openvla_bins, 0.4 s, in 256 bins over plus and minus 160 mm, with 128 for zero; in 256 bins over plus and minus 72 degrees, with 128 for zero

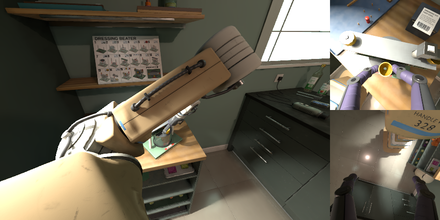R 307 200 -56, 0 86 52, -49 -45 75, 126, tips 0 -74 146, 0 74 147. L 11 106 660, -38 60 71, 56 -46 69, 26, tips 0 23 145, 0 -20 146. Base. Head 61 31. Camera 568, 0 -86 -52

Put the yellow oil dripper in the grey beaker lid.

128 128 128 128 128 128 255 128 128 128 128 128 128 128 129 128 128 128 128 73 128 139 130 128 111 132 128 128 128 128 128
